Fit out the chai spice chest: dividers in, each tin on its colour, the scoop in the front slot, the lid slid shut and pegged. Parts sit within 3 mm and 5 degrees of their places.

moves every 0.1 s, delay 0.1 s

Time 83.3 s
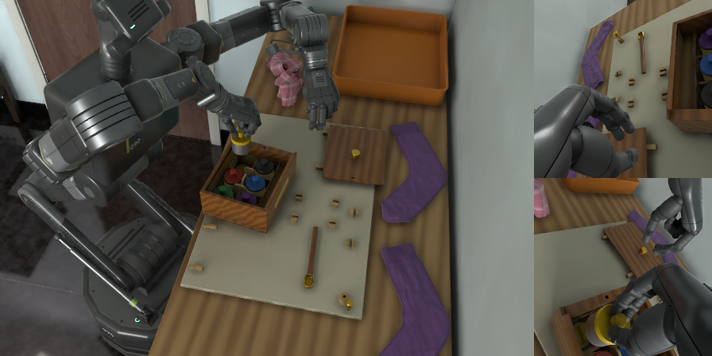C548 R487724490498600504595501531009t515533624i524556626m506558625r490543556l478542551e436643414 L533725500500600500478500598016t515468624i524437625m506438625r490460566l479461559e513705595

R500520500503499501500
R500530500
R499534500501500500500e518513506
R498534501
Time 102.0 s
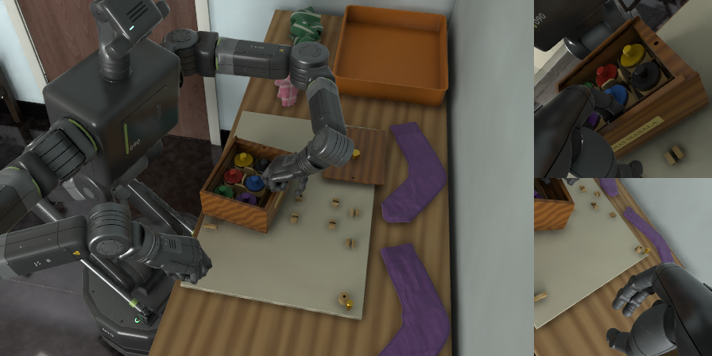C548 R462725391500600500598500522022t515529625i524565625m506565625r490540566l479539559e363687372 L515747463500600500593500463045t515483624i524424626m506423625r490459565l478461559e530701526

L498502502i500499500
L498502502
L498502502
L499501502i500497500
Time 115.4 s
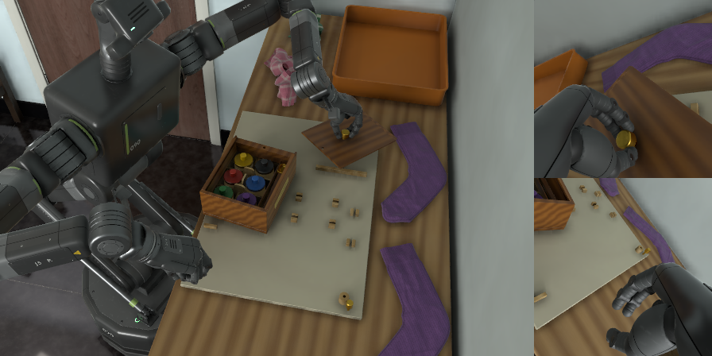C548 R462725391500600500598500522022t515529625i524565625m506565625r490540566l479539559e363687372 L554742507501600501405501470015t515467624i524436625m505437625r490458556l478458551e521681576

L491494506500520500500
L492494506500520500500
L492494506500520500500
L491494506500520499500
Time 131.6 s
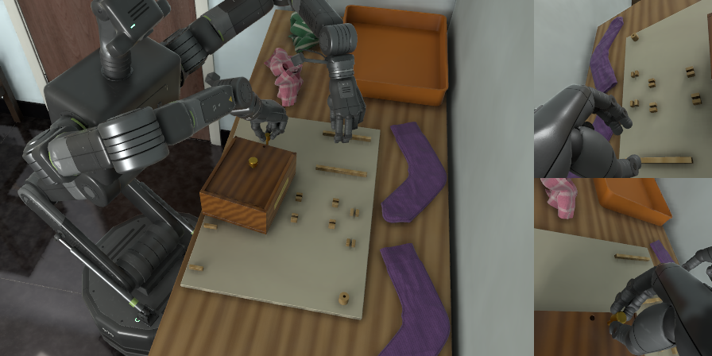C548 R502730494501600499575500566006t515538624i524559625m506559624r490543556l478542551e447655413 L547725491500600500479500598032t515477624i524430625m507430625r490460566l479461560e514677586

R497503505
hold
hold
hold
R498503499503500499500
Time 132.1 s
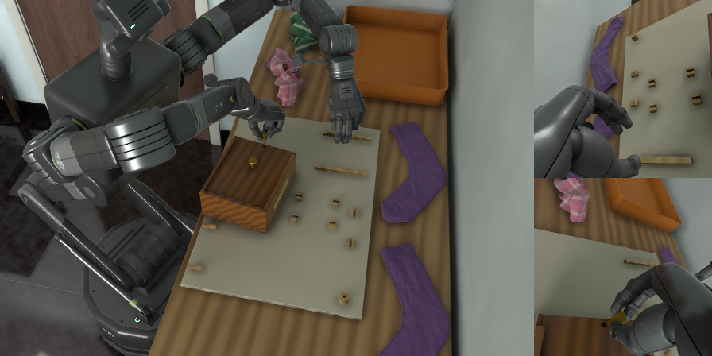C548 R501732496501600499574500567006t515538624i524559625m506559624r490543556l478542551e448656414 L547725491500600500479500598032t515477624i524430625m507430625r490460566l479461560e514677586

R497507498505500499500
R497509498504500499500
R498507499
R499505500501500500500
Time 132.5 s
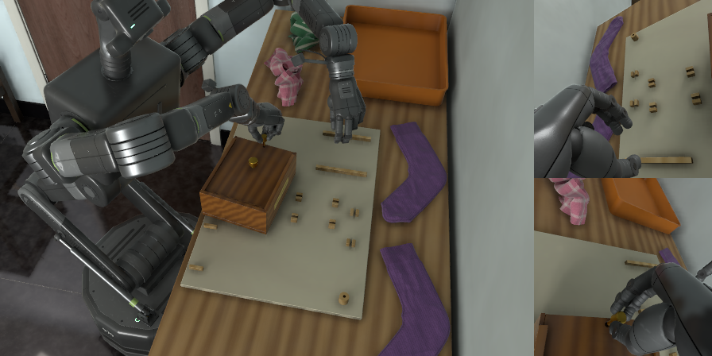C548 R501734495502600504574496567006t515538624i524559625m506559624r490543556l478542551e449658412 L547725491500600500479500598032t515477624i524430625m507430625r490460566l479461560e514677586

R498505500
hold
hold
hold
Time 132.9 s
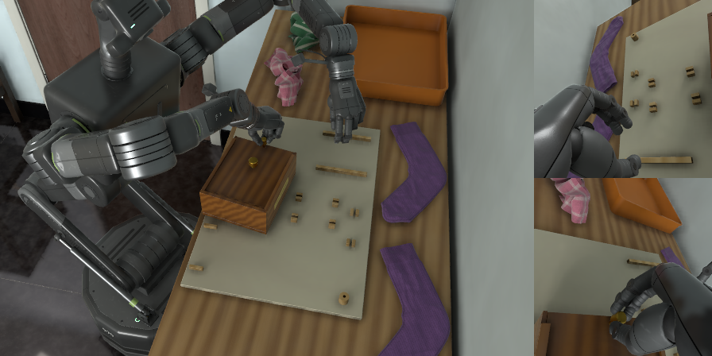C548 R501736496502600505574495567006t515538624i524559625m506559624r490543556l478542551e449658412 L547725491500600500479500598032t515477624i524430625m507430625r490460566l479461560e514677586

R499503499t501520492i498488495m500490495
R499506499t501521492m500489495
R499508500
R498508500e503501504
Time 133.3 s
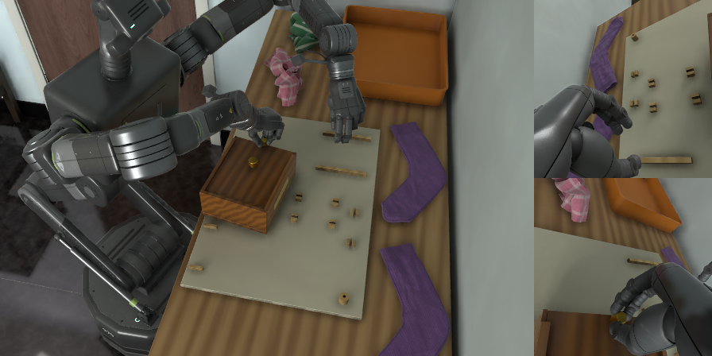C548 R501737495502600505574495567006t515538624i524558625m506559624r490543556l478542551e450659412 L547725491500600500479500598032t515477624i524430625m507430625r490460566l479461560e514677586

R498509500
R498509500
hold
Rt503523490i497489496
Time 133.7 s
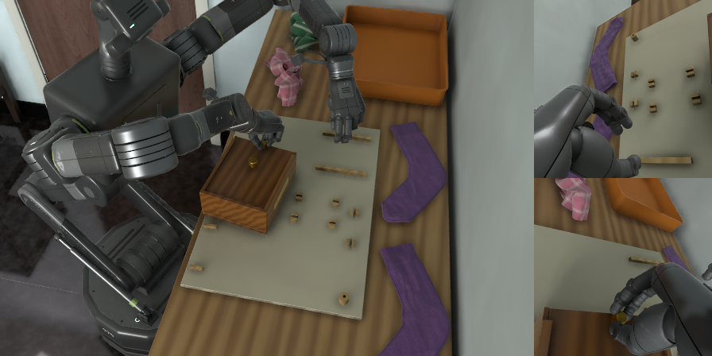C548 R501739496503600505574495567006t515538624i524558625m506559625r490543556l478542551e450659412 L547725491500600500479500598032t515477624i524430625m507430625r490460566l479461560e514677586

hold
hold
hold
R498504500t501512496i499494498m500494498
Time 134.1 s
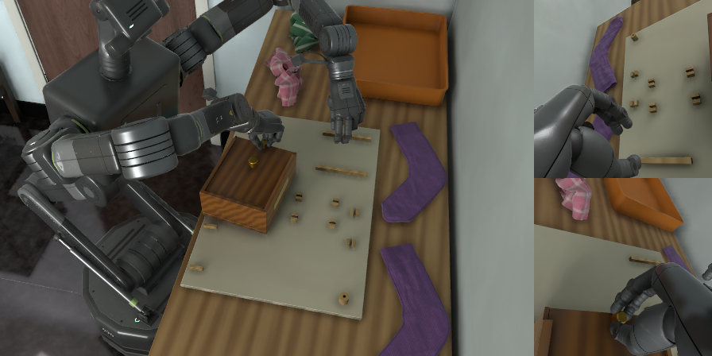C548 R501739496502600505574495567006t515538624i524558625m506559625r490543556l478542551e450659413 L547725491500600500479500598032t515477624i524430625m507430625r490460566l479461560e514677586

R499501500t500500501i500499500m500499500
R499499500t500499500i500501500m500501500
R498498499t500498500i500502500m500501500
Rt500498499i500502499m500502499
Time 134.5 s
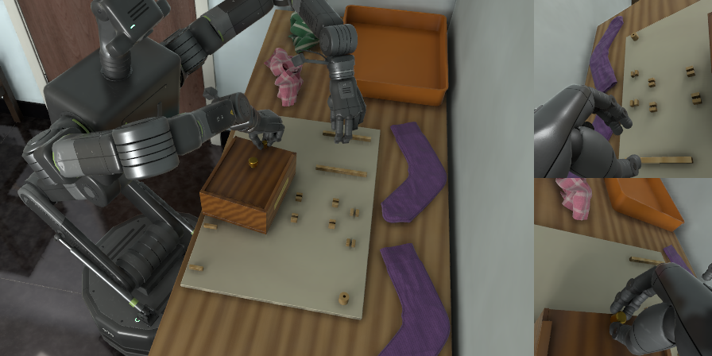C548 R501739496502600505574496567009t515537624i524560626m506561625r490543556l478542551e450659412 L547725491500600500479500598032t515477624i524430625m507430625r490460566l479461560e514678586

R498496499t500497500i500502500m500502500
R498483499t500489500i500509500m500509500r500498504l501498502
R496469498t500485500i499514500m500514500l500499502
R486460491t500484500i499513500m500514500r500498507l500499504e478483486
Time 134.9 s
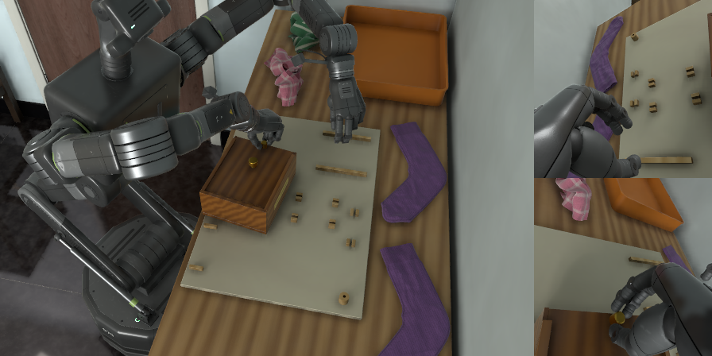C548 R501737495502600505574496567016t515533624i524564625m506564625r490543556l478542551e449658412 L547725491500600500479500598032t515477624i524430625m507430625r490460566l479461560e514677586

R475460483m500507500l500499503e470482479
R472468480i500503500m500502500l501497504
R477478483r500500502l501498503
R487489491r500500502l501499504
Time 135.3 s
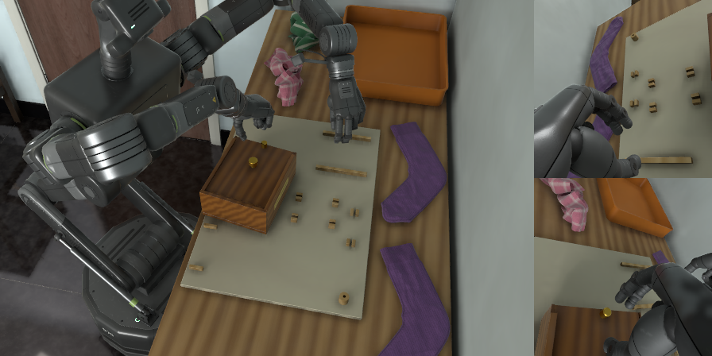C548 R493722490503600505574495567044t515518624i523576625m506577625r490541563l478540556e438652404 L547725491500600500479500598032t515477624i524430625m507430625r490460566l479461560e514677586

R495495497r500500502
Rr500500502
hold
hold
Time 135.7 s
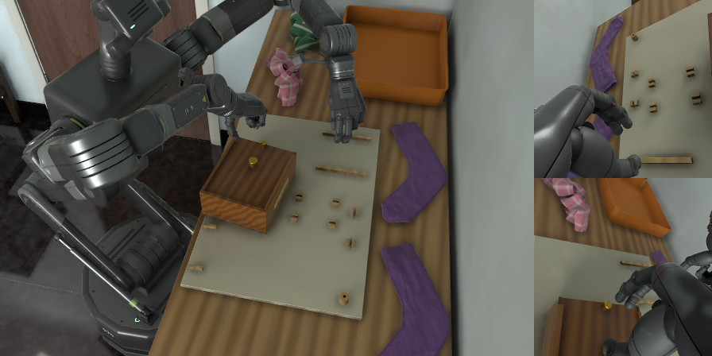C548 R490719488502600505574495567045t515517624i524577625m506577625r490541565l479539559e435652402 L547725491500600500479500598032t515477624i524430625m507430625r490460566l479461560e514678586

hold
hold
hold
hold
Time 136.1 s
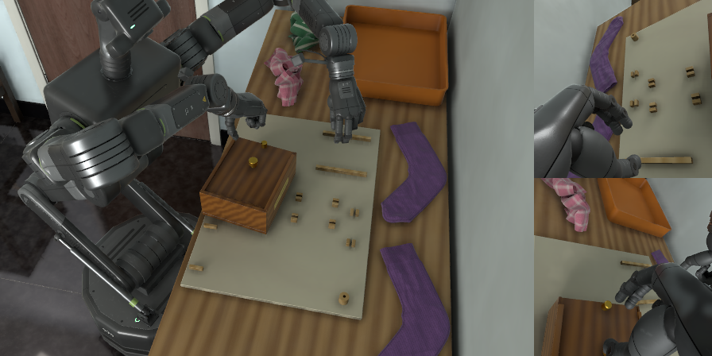C548 R490719488502600505574495567045t515517624i524577625m506577625r490541566l479539560e435652402 L547725491500600500479500598032t515477624i524430625m507430625r490460566l479461560e514678586

hold
hold
hold
hold
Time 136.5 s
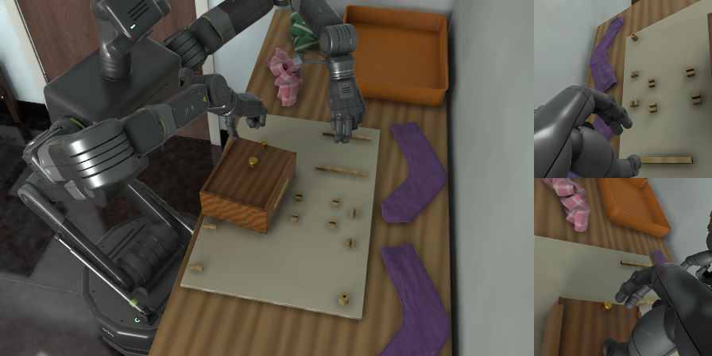C548 R490719488502600505574495567045t515517624i524577625m506577625r490541566l479539560e435652402 L547725491500600500479500598032t515477624i524430625m507430625r490460566l479461560e514678586

done
